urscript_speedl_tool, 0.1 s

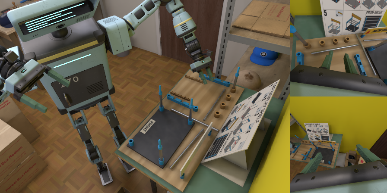R -321 427 468, 78 57 -27, -30 -5 -95, 110. L 270 802 901, 34 70 -63, -88 -1 -48, 35. Base. Camera 937, -7 70 71, 99 10 0

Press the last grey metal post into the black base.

speedl(in_tool([0.000, 0.000, 0.000, 0.00, 0.00, 0.00]), a=5) # right
rq_move(0) # right
speedl(in_tool([0.046, -0.206, 0.047, 0.47, -0.03, -0.47]), a=5) # left
rq_move(174) # left
set_base([0.000, 0.000, 0.00])
